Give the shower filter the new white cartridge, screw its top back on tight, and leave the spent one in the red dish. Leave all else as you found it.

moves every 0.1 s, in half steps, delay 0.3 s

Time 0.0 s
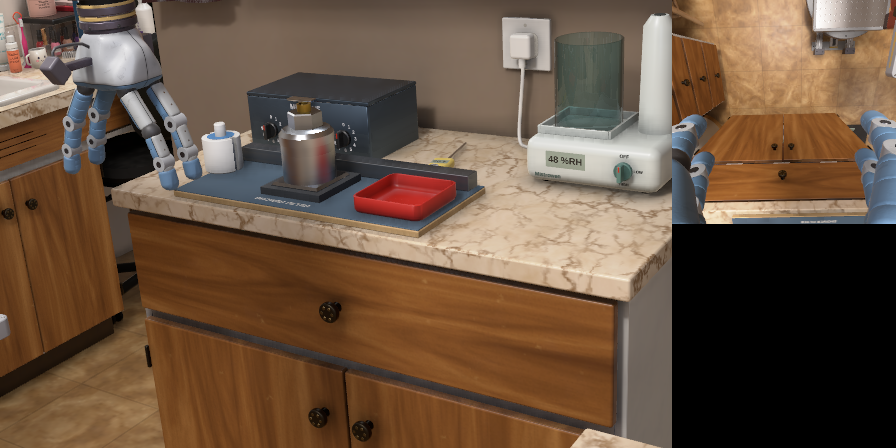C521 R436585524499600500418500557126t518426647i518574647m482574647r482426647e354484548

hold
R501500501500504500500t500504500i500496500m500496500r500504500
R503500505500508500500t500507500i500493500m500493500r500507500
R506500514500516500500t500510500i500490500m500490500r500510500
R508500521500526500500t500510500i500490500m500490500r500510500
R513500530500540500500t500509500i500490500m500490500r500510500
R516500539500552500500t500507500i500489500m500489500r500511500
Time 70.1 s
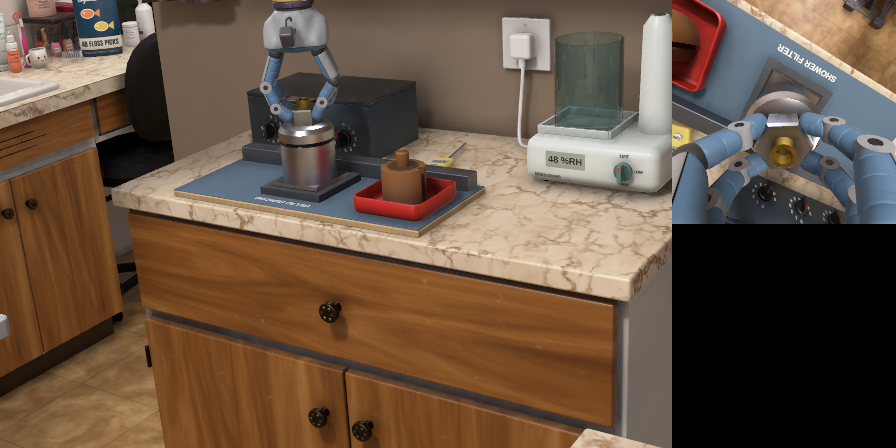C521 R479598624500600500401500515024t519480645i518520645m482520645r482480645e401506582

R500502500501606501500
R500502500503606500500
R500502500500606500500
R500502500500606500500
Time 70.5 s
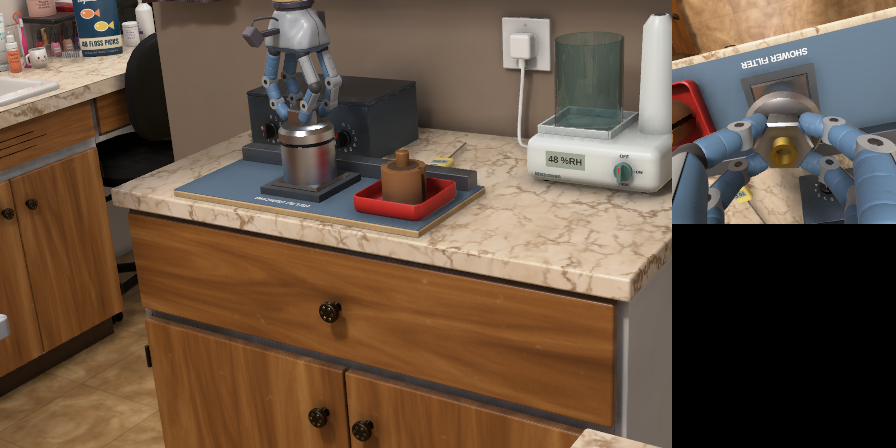C521 R479598624500600500437501578024t519480645i518520645m482520645r482480645e401506582

R500502500501606501500
R499502499503606500500
R499502499501606499500
R500502500500606500500
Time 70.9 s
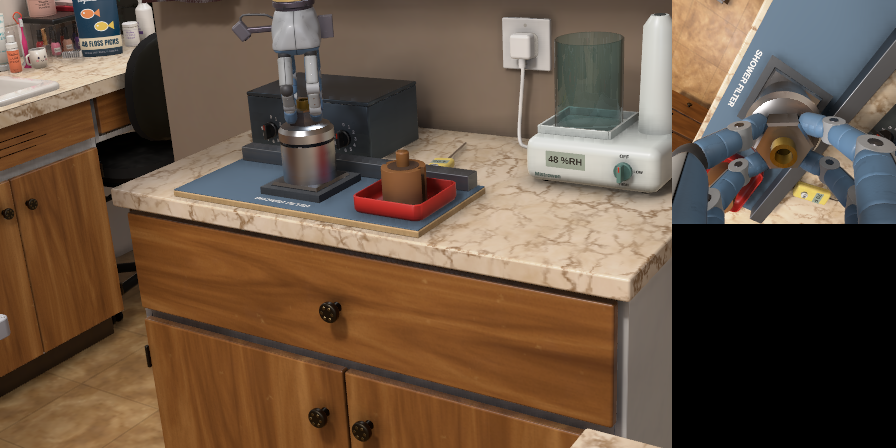C521 R480598624500600500510500599024t519480645i518520645m482520645r482480645e401506582

R500502500501606501500
R500502500500606500500
R500502500500606500500i501466484m501465482r501534483
R500502500501606499500i501466484m501465482r501534483
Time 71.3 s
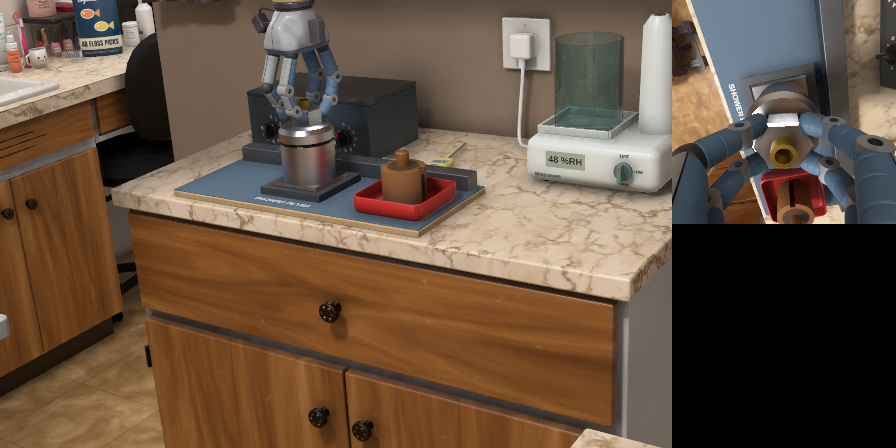C521 R480598624500600500577500564024t519480645i518520645m482520645r482480645e401506582

R500502500501606499500i501467484m501465482r501534483
R500502500500606500500i501467483m501465482r501534482
R500502500501606501500i501467483m501466482r501534483
R500502500500604500500i501467483m501466482r501534483
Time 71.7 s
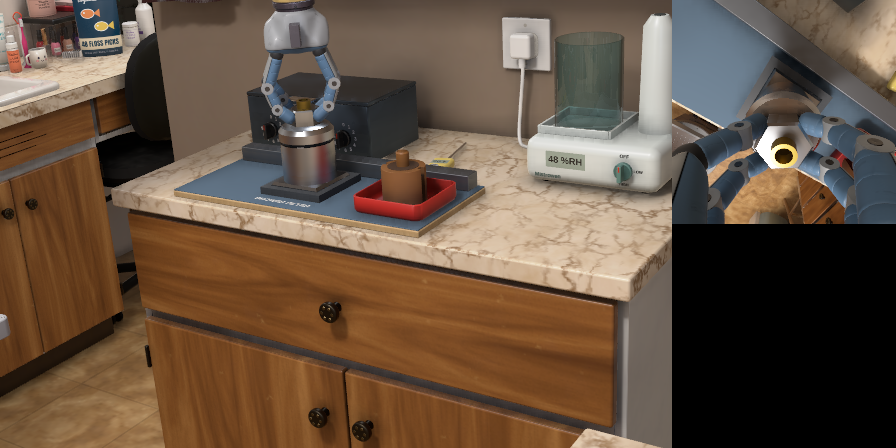C521 R480598624500600500600500491024t519480645i518520645m482520645r482480645e401506582

R499502501500604500500i501467483m501466482r501534483
R499502501500606500500t499523490i501467484m501466482r501534483
R500502500500606500500i501467483m501466482r501534483
R500502500500606500500i501467483m501466482r501534483
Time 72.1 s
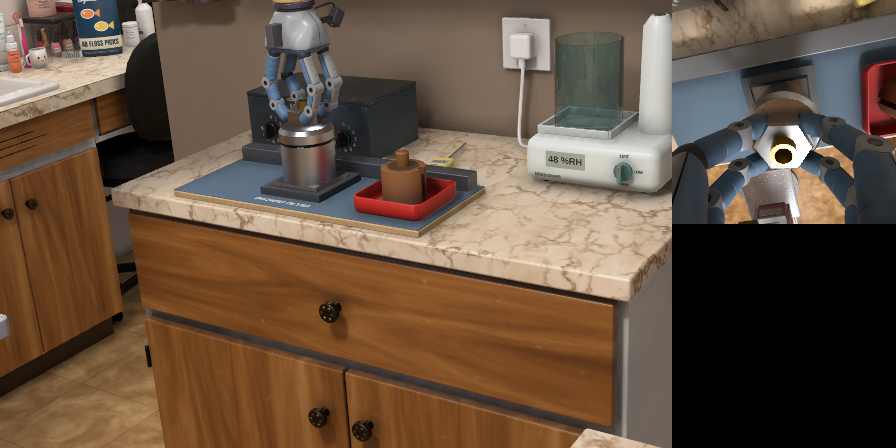C521 R480598624500600500565500424024t519480645i518520645m482520645r482480645e401506582

R500502500500606500500i501467484m501466482r501534483
R500502500501606501500i501467484m501466482r501534483
R500502500501602501500i501467484m501466482r501534483
R500502500500586500500i501467484m501466482r501534483
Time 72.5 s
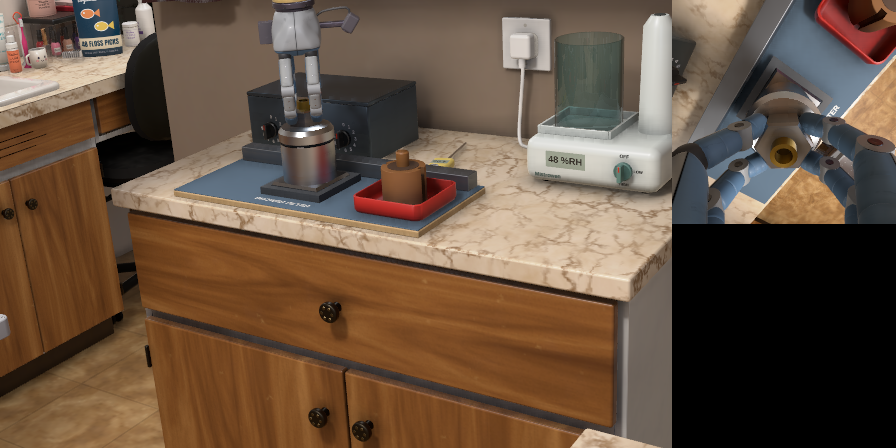C521 R479599624500600500493500400024t519480645i518520645m482520645r482480645e401506582

R500502500500564500500i501467484m501466482r501534483
R500502500500536500500i501467484m501466482r501534483
Ri501467484m501466482r501534483
Ri501467484m501466482r501534483
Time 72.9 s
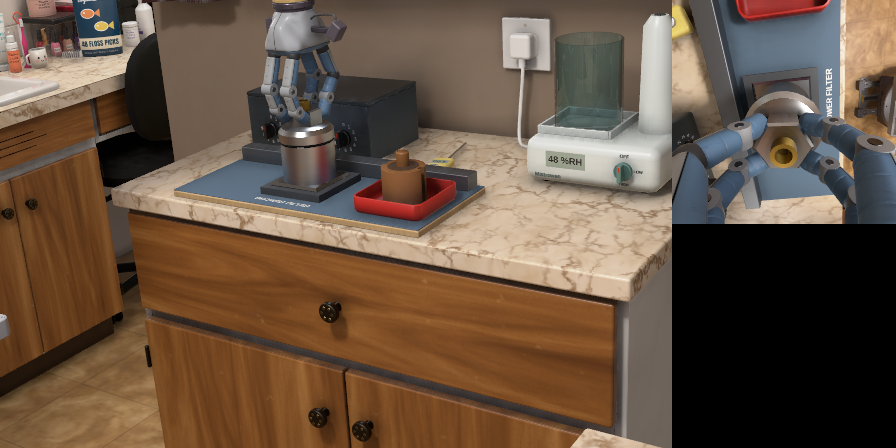C521 R479599624500600500432500427024t519480645i518520645m482520645r482480645e401506582

Rt499522490i501467484m501466482r501534483
Rt500517493i501474489m501473488r501526488
Rt500506498i500491497m500490497r500510497
R500500500500498500500t500499500i500500501m500500501r500500501
R500500500500496500500i500501500m500501500r500499500
R500502500500494500500
R500502500500490500500t500500499i500500499m500500499r500500499
